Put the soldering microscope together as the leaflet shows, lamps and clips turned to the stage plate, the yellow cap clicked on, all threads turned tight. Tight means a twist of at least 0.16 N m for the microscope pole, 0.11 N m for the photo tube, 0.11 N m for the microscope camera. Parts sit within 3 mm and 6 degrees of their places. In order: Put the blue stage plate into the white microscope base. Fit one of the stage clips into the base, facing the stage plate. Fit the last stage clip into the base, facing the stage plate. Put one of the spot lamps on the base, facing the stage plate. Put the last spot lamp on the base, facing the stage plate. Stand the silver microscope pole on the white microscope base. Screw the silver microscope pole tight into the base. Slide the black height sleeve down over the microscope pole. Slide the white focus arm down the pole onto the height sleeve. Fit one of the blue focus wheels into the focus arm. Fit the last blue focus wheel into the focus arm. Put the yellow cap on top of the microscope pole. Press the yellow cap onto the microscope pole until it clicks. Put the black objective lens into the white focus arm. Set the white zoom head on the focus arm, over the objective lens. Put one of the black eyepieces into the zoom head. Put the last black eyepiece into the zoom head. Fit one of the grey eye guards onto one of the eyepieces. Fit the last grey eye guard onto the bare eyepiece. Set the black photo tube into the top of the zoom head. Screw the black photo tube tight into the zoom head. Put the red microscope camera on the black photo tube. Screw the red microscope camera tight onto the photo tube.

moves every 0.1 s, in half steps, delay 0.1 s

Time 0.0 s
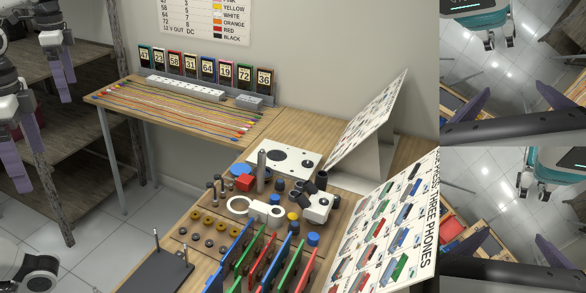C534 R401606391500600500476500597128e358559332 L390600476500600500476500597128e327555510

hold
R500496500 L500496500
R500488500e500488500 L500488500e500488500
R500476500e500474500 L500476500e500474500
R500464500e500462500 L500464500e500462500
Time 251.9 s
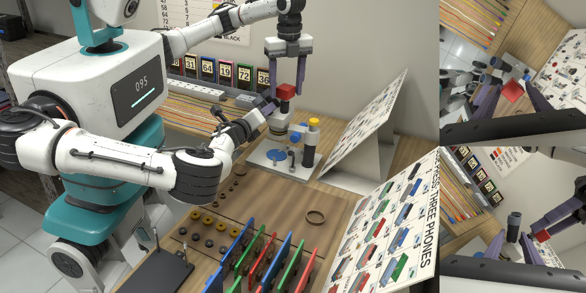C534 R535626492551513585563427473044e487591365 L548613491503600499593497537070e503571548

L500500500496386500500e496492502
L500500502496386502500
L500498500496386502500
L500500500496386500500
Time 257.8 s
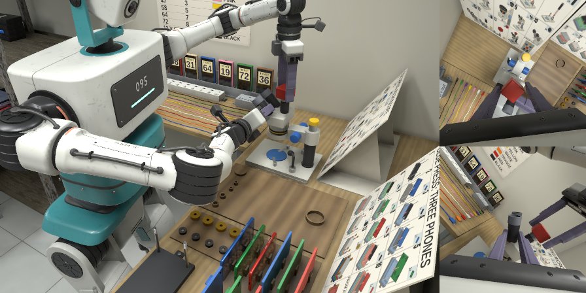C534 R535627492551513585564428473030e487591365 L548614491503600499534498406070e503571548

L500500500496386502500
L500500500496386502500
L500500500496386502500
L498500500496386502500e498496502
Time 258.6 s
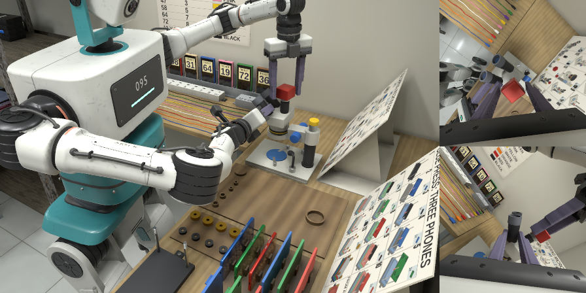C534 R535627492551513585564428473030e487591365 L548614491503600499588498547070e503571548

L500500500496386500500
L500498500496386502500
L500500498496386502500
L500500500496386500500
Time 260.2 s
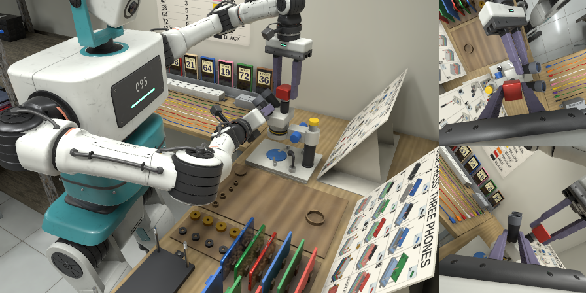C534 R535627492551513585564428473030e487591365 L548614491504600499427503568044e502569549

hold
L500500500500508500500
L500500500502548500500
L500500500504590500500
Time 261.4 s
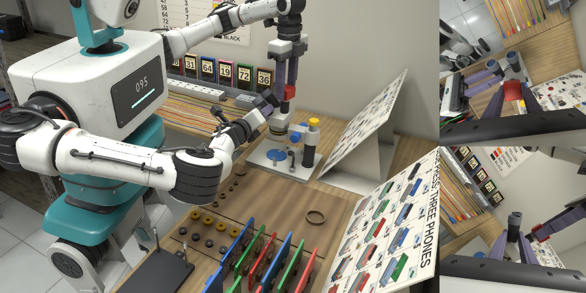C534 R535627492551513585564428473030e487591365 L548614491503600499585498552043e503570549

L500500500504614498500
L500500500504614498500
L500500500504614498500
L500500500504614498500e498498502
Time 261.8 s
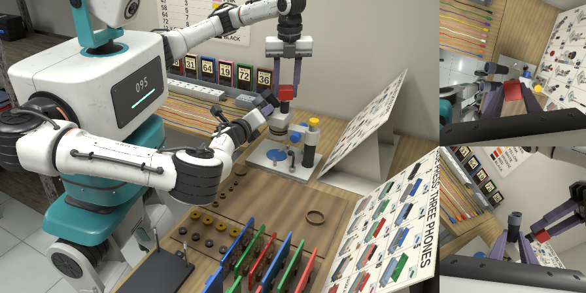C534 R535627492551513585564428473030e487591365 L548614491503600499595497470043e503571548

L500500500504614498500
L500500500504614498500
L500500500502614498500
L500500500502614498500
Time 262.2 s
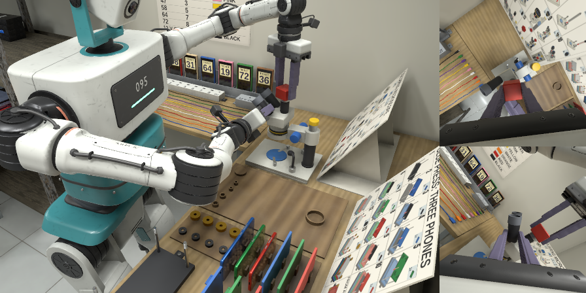C534 R535627492551513585564428473030e487591365 L548614491503600499539498408043e503571548

L500500500504614498500e498500502
L498500498504616498500
L500500500502616498500
L500500500502606500500
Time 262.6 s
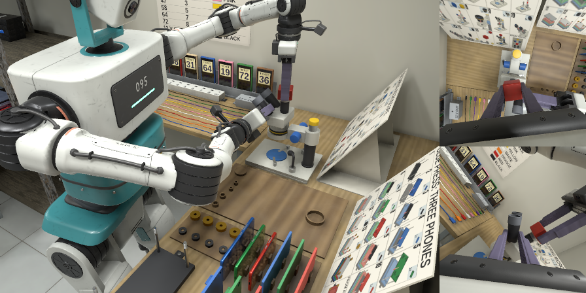C534 R535627492551513585563427473030e487591365 L548614491503600499456501410043e503572548

L500500500502566500500
L498500500500524500500
hold
L498500500500500500500
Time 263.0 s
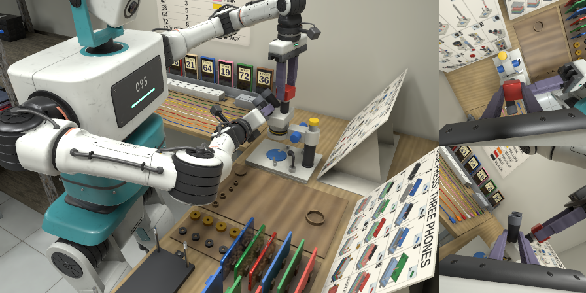C534 R535627492551513585563427473030e487591365 L548614491503600499432502427043e503572548

L500500500500500500527
hold
hold
hold
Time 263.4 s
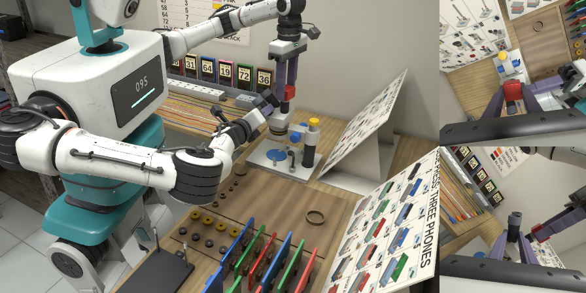C534 R535627492551513585564428473030e487591365 L548614491503600499432502427047e504572548

hold
hold
L500500498500492500500
L500500498498452500500e496490502
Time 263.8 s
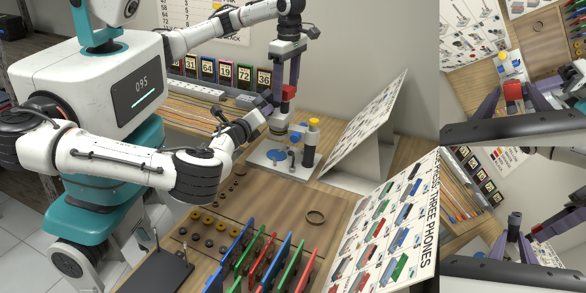C534 R535627492551513585564428473030e487591365 L548614491503600499433502425070e504572548

L500500500496410500500
L500498502496390500500
L500500500496386502500
L500500500496386502500
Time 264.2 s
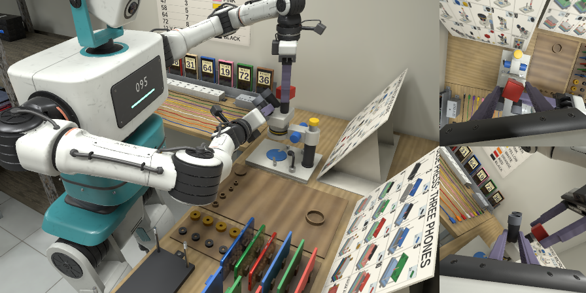C534 R535627492551513585564428473030e487591365 L548614491503600499502499400070e503571549

L500500500496386502500
L500500500496386500500
L500500500496386500500e498492500
L498500500496386502500
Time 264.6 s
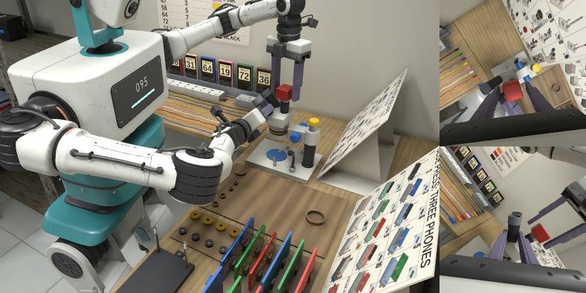C534 R535627492551513585564428473030e487591365 L548614491504600499577496436070e503571549

L500500500496386502500
L500500500496386502500
L500500498496386502500
L500500498496386502500e500496500
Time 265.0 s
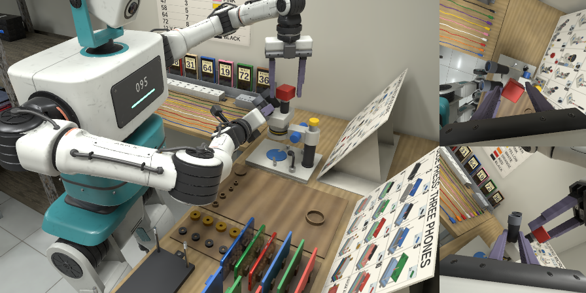C534 R535627492551513585564428473030e487591365 L548614491503600499599497516070e503571549

L500500500496386502500
L500500500496386500500
L500500500496386500500
L500500500496386502500e498492500
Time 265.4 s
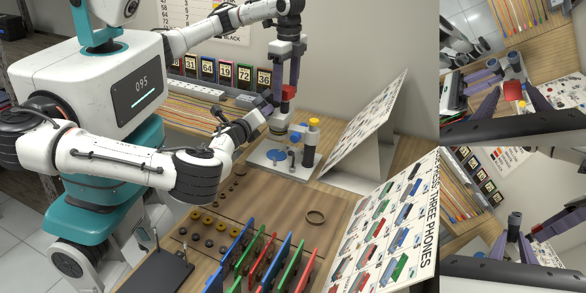C534 R535627492551513585564428473030e487591365 L548614491504600499553499585070e503571549

L500500500496386502500
L500498500496386502500
L498500500496386502500
L500500500496386502500
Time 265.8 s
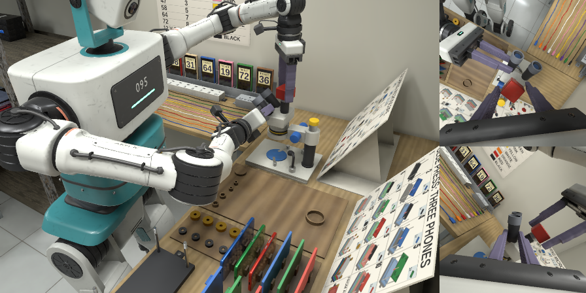C534 R535627492551513585564428473030e487591365 L548614491503600499470502595070e503570549

L500500500496394500500
L500500500498432500500
hold
hold
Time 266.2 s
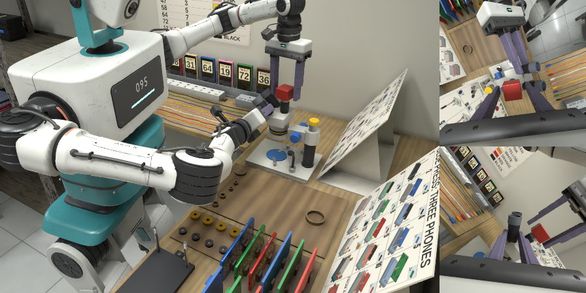C534 R535627492551513585564428473030e487591365 L548614491503600499427503568070e503570549

hold
L500500498500500500460
L500500500500500500460
L500500500500500500460
L500500500500500500467
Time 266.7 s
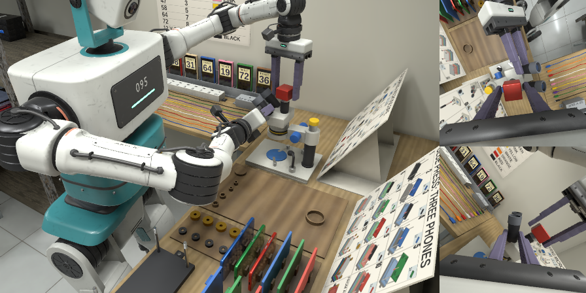C534 R535627492551513585564428473030e487591365 L548614491503600499427503568044e503570549

hold
hold
L500500500500526500500
L500500500502572500500e498496502
L500500500504602498500
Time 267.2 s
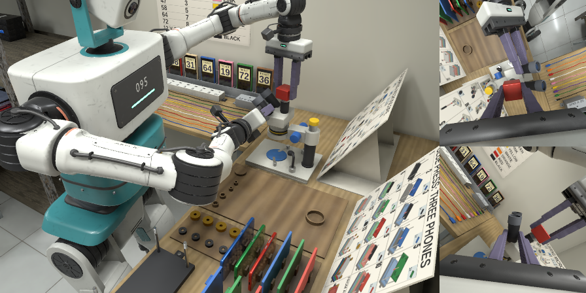C534 R535627492551513585564428473030e487591365 L548614491503600499438503578043e503570549

L498500500504612498500
L500500500504614500500
L500500500504614500500
L500500500504614498500e498496500
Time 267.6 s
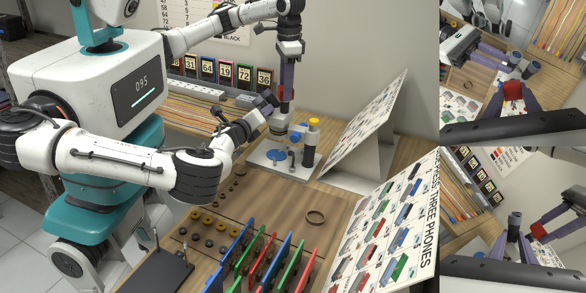C534 R535627492551513585564428473030e487591365 L548614491503600499517500599043e503571549

L500500500504614498500
L500500500504614498500
L500500500504614498500
L500500500504614498500
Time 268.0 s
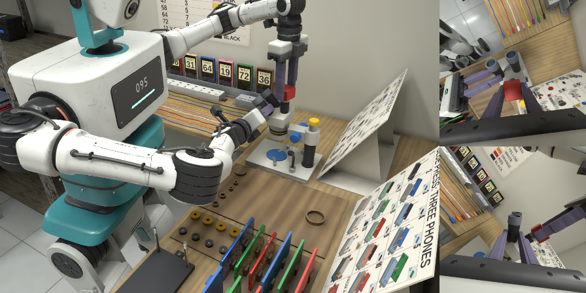C534 R535627492551513585564428473030e487591365 L548614491503600499585498552043e503571549

L500500500504614498500
L500500500504616498500e500498500
L500500500504616498500
L500500500504614498500
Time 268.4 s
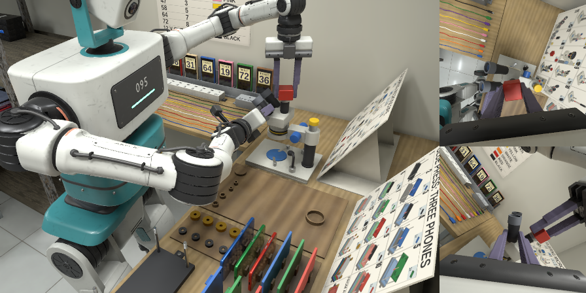C534 R535627492551513585564428473030e487591365 L548614491503600499595497469043e503571549

L500500500504614498500
L500500500504614498500e498500502
L500500500504614498500
L500500500504614498500
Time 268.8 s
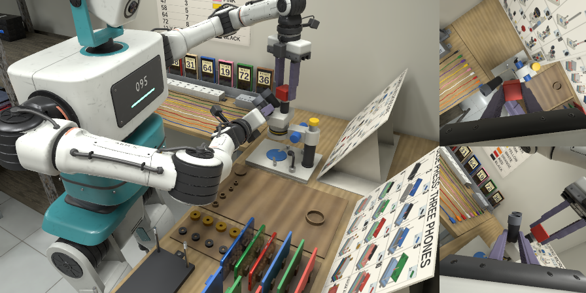C534 R535627492551513585564428473030e487591365 L548614491503600499539498408043e503571548

L500500500504614498500
L500500500504614498500e498500502
L500500500504614498500
L500500500502588498500
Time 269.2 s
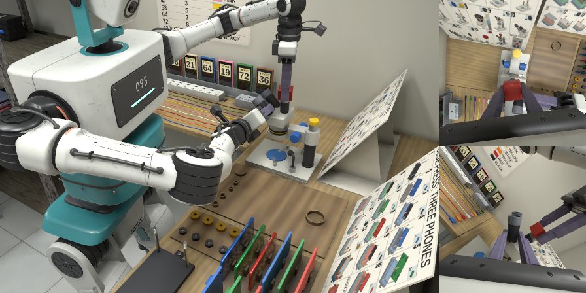C534 R535627492551513585564428473030e487591365 L548614491503600499456501410043e503572548

L500500500500544500500
L500500500500512500500
hold
hold
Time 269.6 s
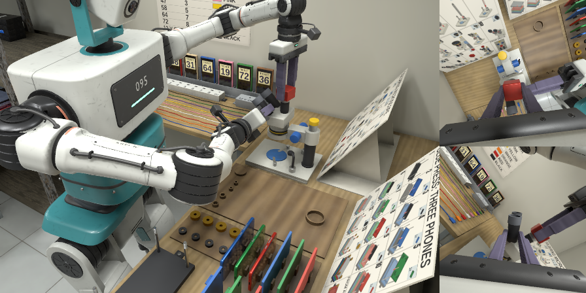C534 R535627492551513585564428473030e487591365 L548614491503600499432501427043e503572548

L500500500500500500527
hold
hold
hold
hold
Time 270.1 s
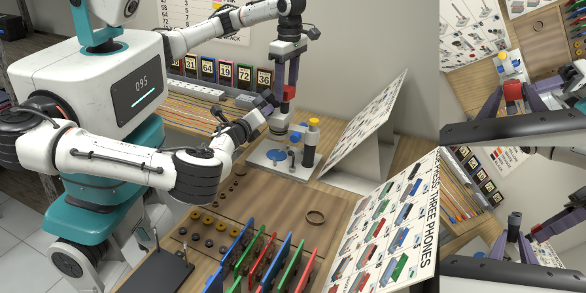C534 R535627492551513585564428473030e487591365 L548614491503600499432501427070e504572548

hold
L500500500498476500500
L498500500498434500500
L498500500498406500500e496492502
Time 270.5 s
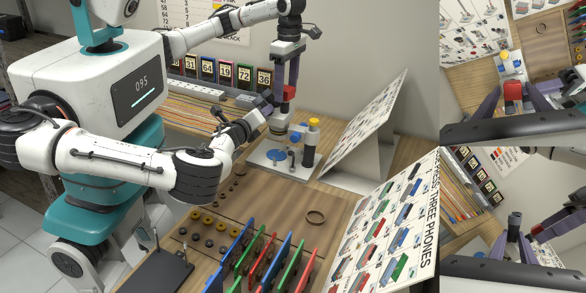C534 R535627492551513585564428473030e487591365 L548614491503600499450501413070e503572548

L500500498496398500500
L502498500496396500500
L500500500496394502500
L500500500496394502500
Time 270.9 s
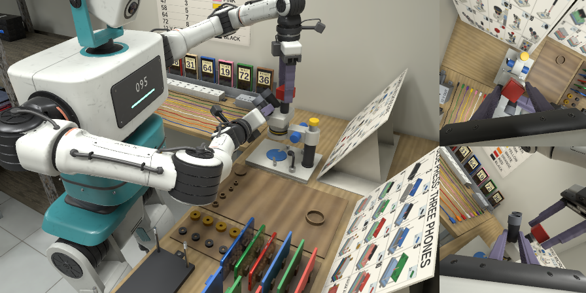C534 R535627492551513585564428473030e487591365 L548614491503600499525498403070e503571549

L500500500496396502500
L500500500498420500500
L500500500500460500500
hold
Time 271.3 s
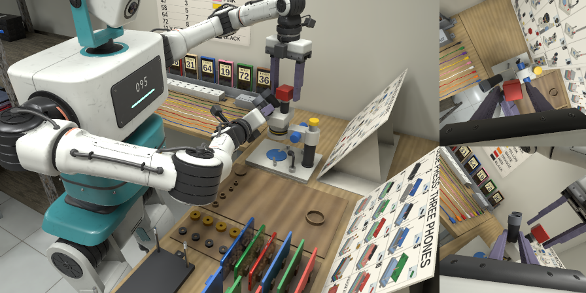C534 R535627492551513585564428473030e487591365 L548614491504600499573497432070e503572549

hold
hold
L500500500500500500460
L500500500500500500460
L500500500500500500460
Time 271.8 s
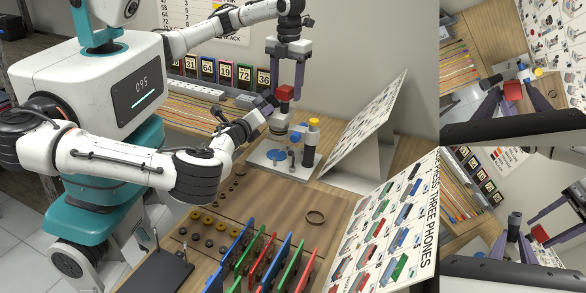C534 R535627492551513585564428473030e487591365 L548614491503600499573497432060e503572548

L500500500500500500469
hold
hold
L498500500500524500500e498492500
L498500500502566500500
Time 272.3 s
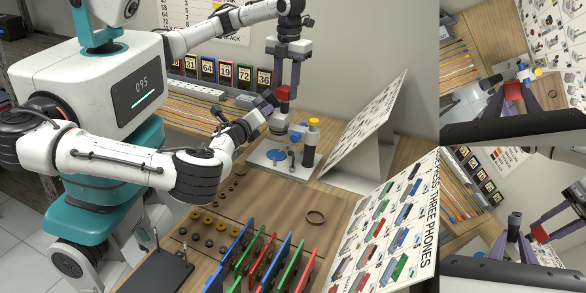C534 R535627492551513585564428473030e487591365 L548614491503600499572497431043e503571549

L500500500504594500500
L500500500504602500500
L498500500502604498500
L498500500502604498500
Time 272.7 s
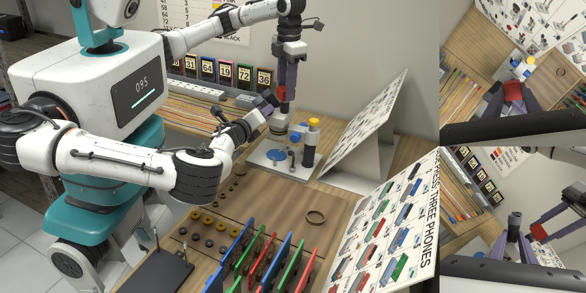C534 R535627492551513585564428473030e487591365 L548614491503600499512499401043e503572549

L500500500504592500500e500496500
L500500500504570500500
L500500500502548500500
L500500500500530500500
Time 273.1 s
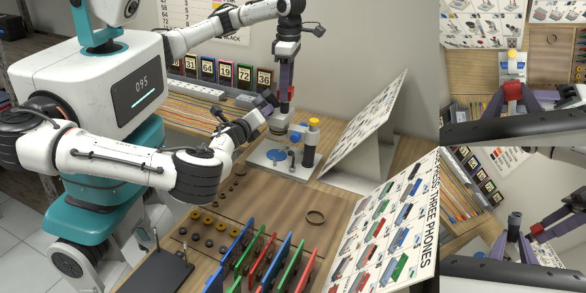C534 R535627492551513585563428473030e487591365 L548614491503600499453501412043e503571549

L500500500500518500500
hold
hold
hold
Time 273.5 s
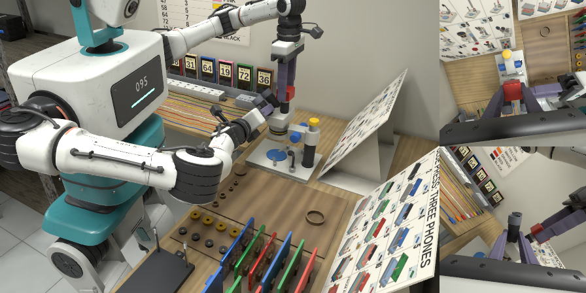C534 R535627492551513585563428473030e487591366 L548614491503600499444501417043e503572549

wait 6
L500500500500502500514
hold
hold
hold
hold
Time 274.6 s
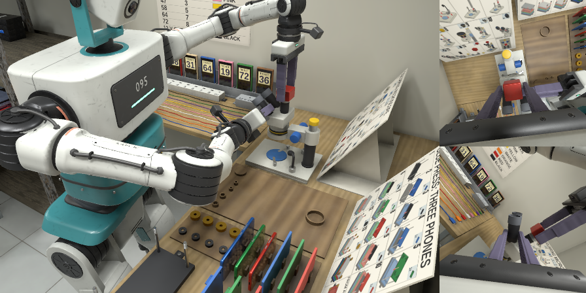C534 R535627492550513585564428473030e487592365 L548614491503600499444501417057e503572549

hold
L498494500
L498482500
L498462500
L498446500
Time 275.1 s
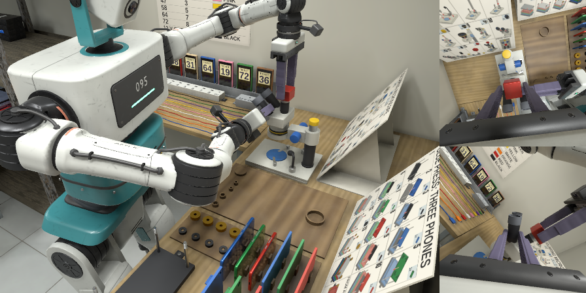C534 R535627492550513585564428473030e487592365 L547610491503600499444501417057e504571548

L498438500
L498442500e510474486
L498452500e504470490
L500466500e500472494
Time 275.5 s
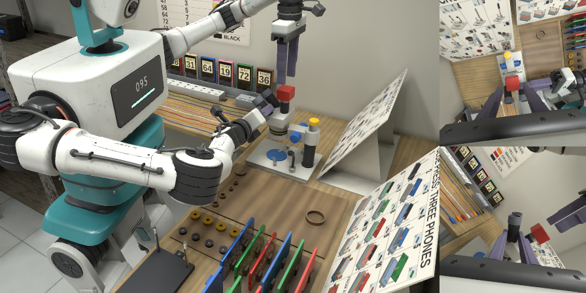C534 R535627492550513585564428473030e487592365 L547598491503600499444501417057e505565545

L500482500e498484498
L500494500e498492500
hold
hold
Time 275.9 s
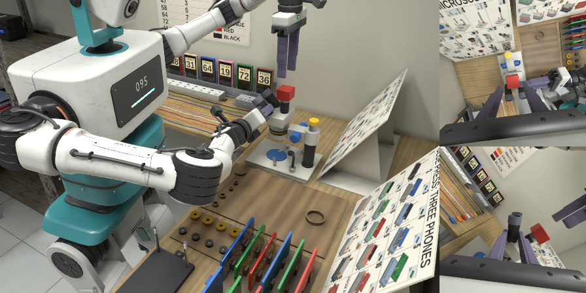C534 R535627492550513585564428473030e486591365 L547596491503600499444501417057e505563545

hold
hold
R500500500500500500514
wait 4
R500500500
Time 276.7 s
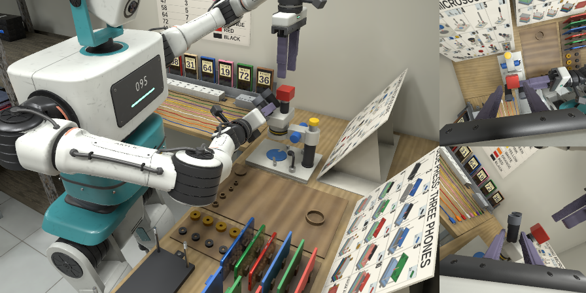C534 R535626492551513585563428473044e486592365 L547596491503600499444501417057e505563545

R496500494
R490498484
R482498470
R473496454
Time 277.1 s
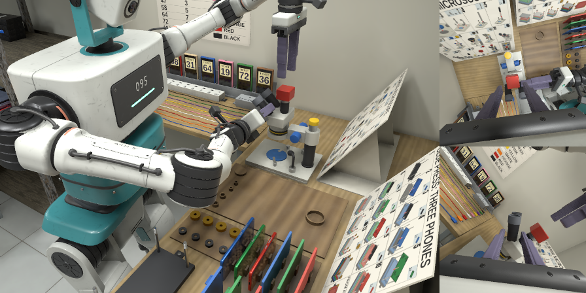C534 R533626488551513585564428473044e486591362 L547596491503600499444500417057e505563545

R465494440
R461492434e483484436
R461492438e481484440
R467494446e479490444
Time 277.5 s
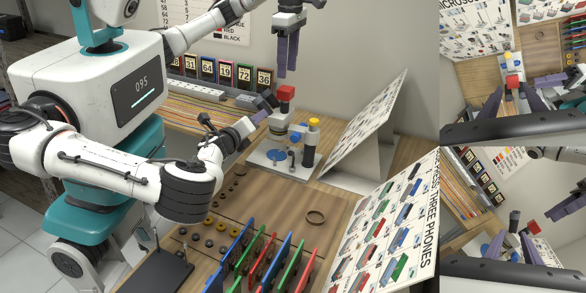C534 R525625475551513585564428473044e483587348 L547596491503600499444500417057e505563545

R476496460e481498456
R484498474e488496472
R490498484
L500500500
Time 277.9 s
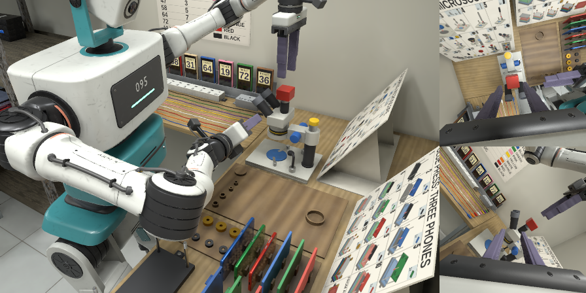C534 R520624468551513585564428473044e480586342 L547596491503600499444501417057e505563545

hold
hold
hold
hold
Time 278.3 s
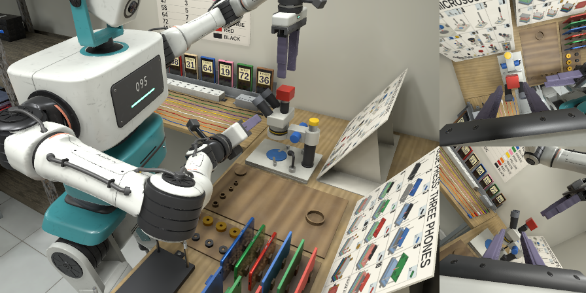C534 R520624468550513585564428473044e480586342 L547596491503600499444501417057e505563545

hold
hold
hold
hold
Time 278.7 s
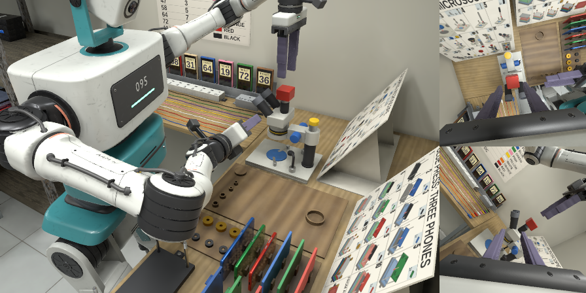C534 R520624468550513585564428473044e480586342 L547596491503600499444501417057e505563545

done
